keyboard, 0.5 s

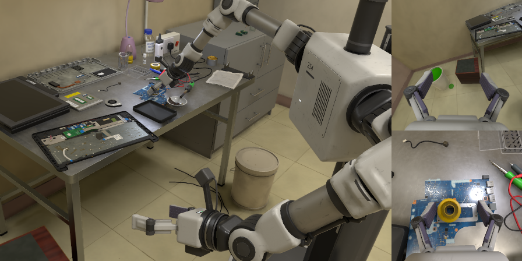R -116 745 1617, -57 76 30, 46 0 89, 85. L -32 524 559, -79 32 53, 61 35 71, 96. Camera 1511, 5 50 86, 100 -10 0

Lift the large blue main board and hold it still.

R> a9 r21 w6 e2 j1 x6 L> w1
